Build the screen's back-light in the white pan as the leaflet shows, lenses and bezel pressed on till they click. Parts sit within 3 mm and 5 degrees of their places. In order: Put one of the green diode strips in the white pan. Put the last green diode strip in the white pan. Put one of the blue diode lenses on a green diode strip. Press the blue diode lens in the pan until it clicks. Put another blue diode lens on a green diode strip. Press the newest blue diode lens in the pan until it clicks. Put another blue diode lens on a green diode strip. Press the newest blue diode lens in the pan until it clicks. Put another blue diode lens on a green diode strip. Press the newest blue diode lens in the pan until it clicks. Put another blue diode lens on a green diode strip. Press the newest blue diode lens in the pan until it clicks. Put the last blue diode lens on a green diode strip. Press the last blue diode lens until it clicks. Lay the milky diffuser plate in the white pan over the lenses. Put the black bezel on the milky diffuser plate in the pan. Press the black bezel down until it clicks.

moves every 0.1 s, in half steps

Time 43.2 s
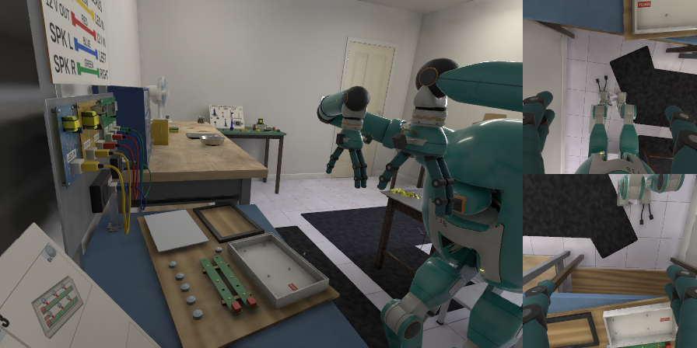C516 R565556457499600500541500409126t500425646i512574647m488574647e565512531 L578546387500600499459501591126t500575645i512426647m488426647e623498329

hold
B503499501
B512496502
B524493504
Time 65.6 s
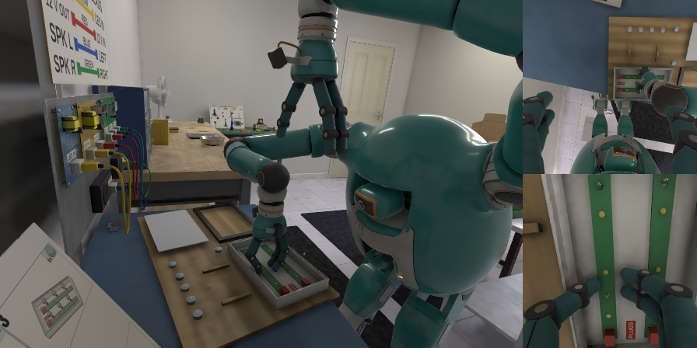C516 R506603401500600501586500552023t500479646i512520646m488520647e480546471 L516516367500600500451501587126t500575645i512426647m488426647e570482321

R500496500
R500492500
R500488500
R500482500
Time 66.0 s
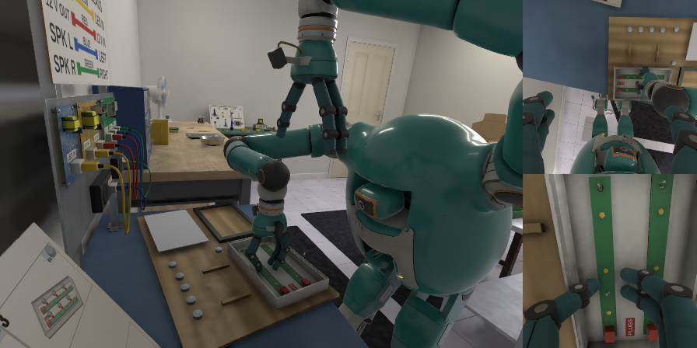C516 R506601401500600501586500552024t500479646i512520646m488520647e480545471 L516516367500600500451501587126t500575645i512426647m488426647e570482321

R499472497
R489468488
R473472471
R455482450
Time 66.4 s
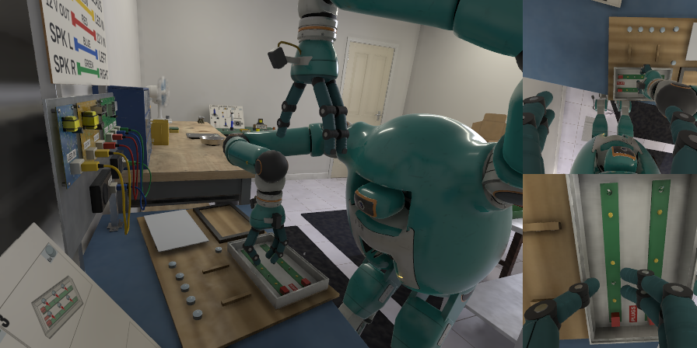C516 R504595398500600501586500552024t500479646i512520646m488520647e480542468 L516516367500600500451501587126t500575645i512426647m488426647e570482321

R437492432
R427498423
R425500418497500501500
R425502418
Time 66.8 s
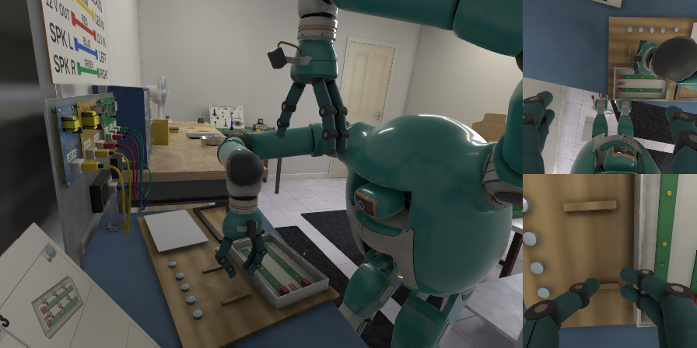C516 R489594382500600501586499552024t500479646i512520646m488520647e481541456 L516516367500600500451501587126t500575645i512426647m488426647e570482321

R424502420
R431506426
R442512438
R456520453
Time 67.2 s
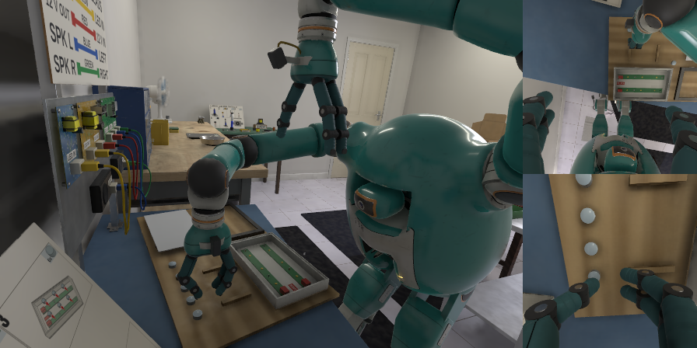C516 R475595366501600501586499552024t500479646i512520646m488520647e486540440 L516516367500600500451501587126t500575645i512426647m488426647e570482321

R473526473
R485522487
R495512496
hold
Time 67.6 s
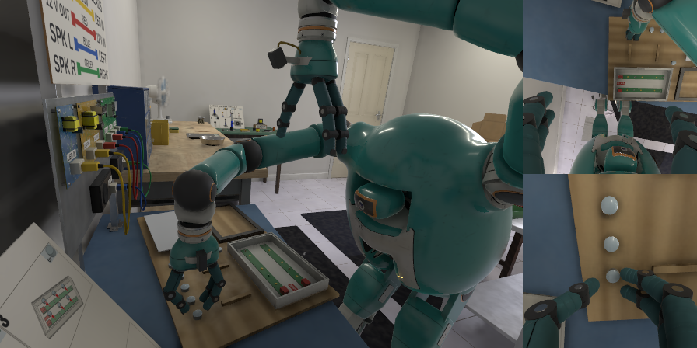C516 R471599362500600500586500552024t500479646i512520646m488520647e488541435 L516516367500600500451501587126t500575645i512426647m488426647e570482321

R500500500500502500500
hold
hold
R502508501e499498504
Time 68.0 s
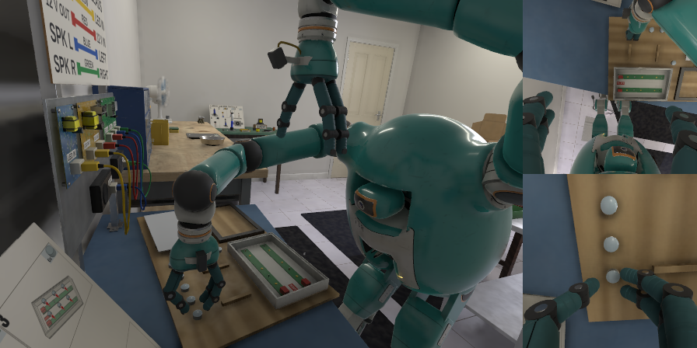C516 R471599362500600500586500551024t500479646i512520646m488520647e488541435 L516516367500600500451501587126t500575645i512426647m488426647e570482321

R504518501e500502506
R504520501
R502518501
R500514500
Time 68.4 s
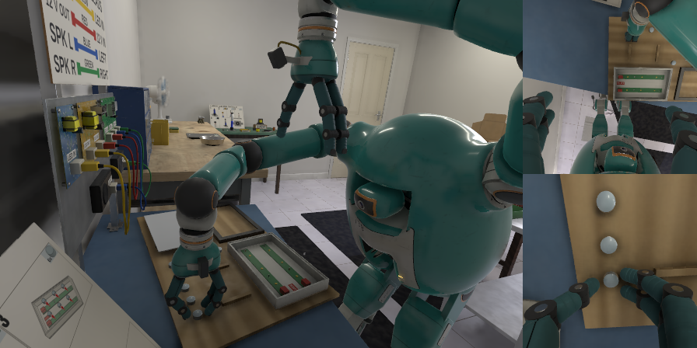C516 R472603363500600500586500551024t500479646i512520646m488520647e488542436 L516516367500600500451501587126t500575645i512426647m488426647e570482321

R500510500
hold
hold
Rt500504500i500496500m500495500
Rt500505500i500495500
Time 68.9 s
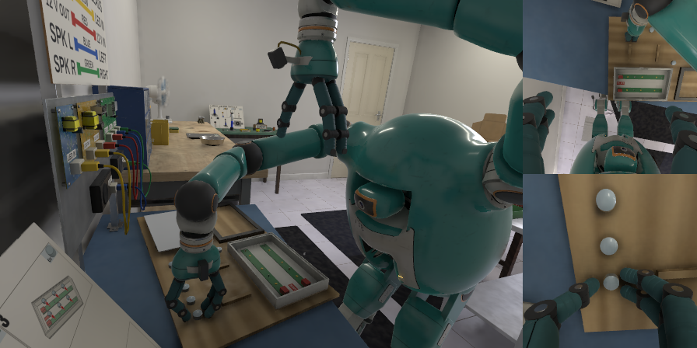C516 R472604363500600500586500551023t500479646i512519646m488520647e489543436 L516516367500600500451501587126t500575645i512426647m488426647e570482321

Rm500494500
Rt500505500i500495500m500494499
Rt500505500i500495500m500493499
Rt500505500i500495500m500493499
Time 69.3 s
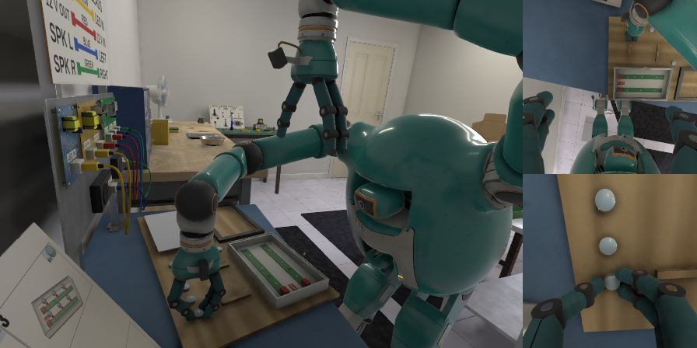C516 R472604363500600500586500551012t500486646i512514647m488515647e489543436 L516516367500600500451501587126t500575645i512426647m488426647e570482321

Rt500500499i500501500m500498500
Rt500501499i500499499m500500499
Rm500500499
hold
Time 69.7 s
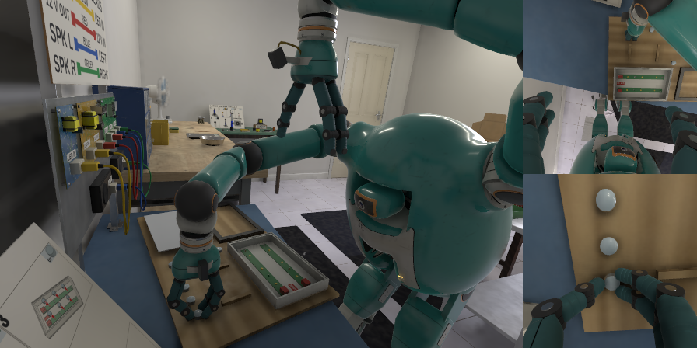C516 R472604363500600500586500551011t500486645i512514647m488514646e489543436 L516516367500600500451501587126t500575645i512426647m488426647e570482321

R500500500
R500490500
R499476502
R505462504
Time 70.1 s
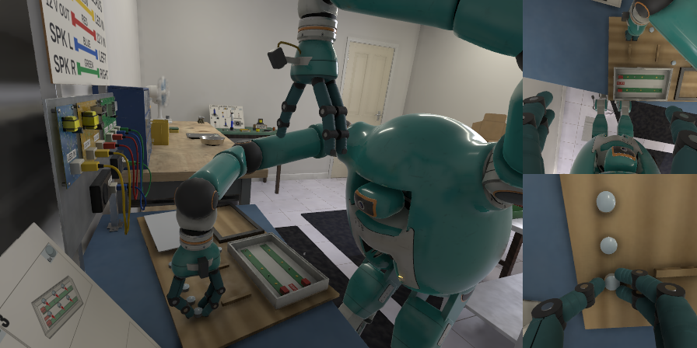C516 R472602363500600500586500551011t500486645i512514646m488514646e488542436 L516516367500600500451501587126t500575645i512426647m488426647e570482321

R516458509
R539464523
R563476538
R577490549
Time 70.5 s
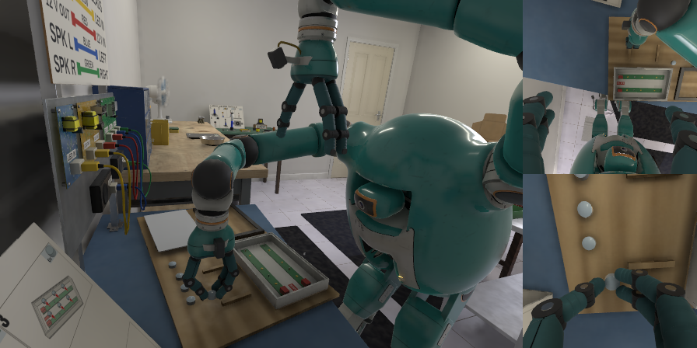C516 R478595366500600500586500551011t500486645i512514646m488514646e485540443 L516516367500600500451500587126t500575645i512426647m488426647e570482321

R581496550e485504550
R583500551e487502542
R585500551
R585502551
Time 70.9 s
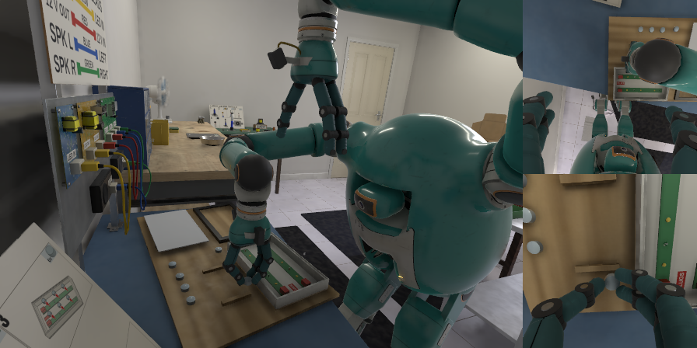C516 R498594379499600500586501551011t500486645i512514646m488514646e482541452 L516516367501600500451500587126t500575645i512426647m488426647e570482321

R583498551499500497500
R585500551
R581500550
R571500543
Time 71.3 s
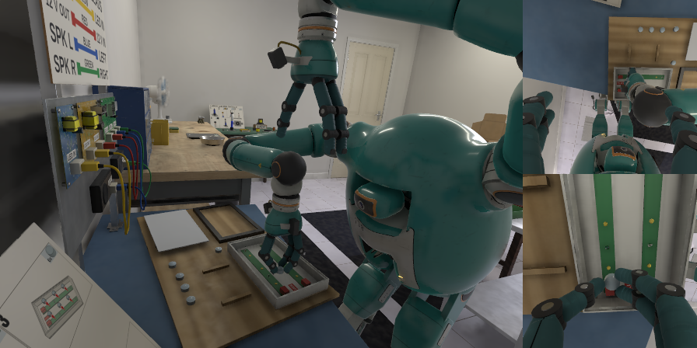C516 R515594390499600499586501551011t500486645i512514646m488514646e481543457 L516516367500600500451500587126t500575645i512426647m488426647e570482321

R560502535
R544502526503500499500
R532502518
R516502509
